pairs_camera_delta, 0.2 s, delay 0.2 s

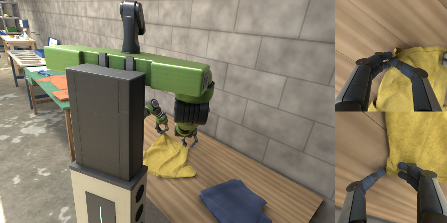R 157 243 1576, -7 90 42, -98 -13 11, 28, tips 0 -23 145, 12 23 146, -12 23 146. L -41 152 1600, 1 81 58, 94 19 -28, 0, tips 0 5 141, 12 -6 144, -12 -6 145. Base. Camera 850, 7 -92 -39

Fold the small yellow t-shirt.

R: position x=-4 y=+2 z=+1 rotation rx=-0.1 ry=+0.1 rz=-0.2 grip=-27 thumb thumb_x=+0 thumb_y=+19 thumb_z=-6 index index_x=+0 index_y=-15 index_z=-4 middle middle_x=+0 middle_y=-15 middle_z=-4 | L: position x=+0 y=+0 z=+0 thumb thumb_x=+0 thumb_y=-18 thumb_z=-10 index index_x=+0 index_y=+16 index_z=-8 middle middle_x=+0 middle_y=+17 middle_z=-9 | base forward=+0 left=+0 turn_left=+0.0
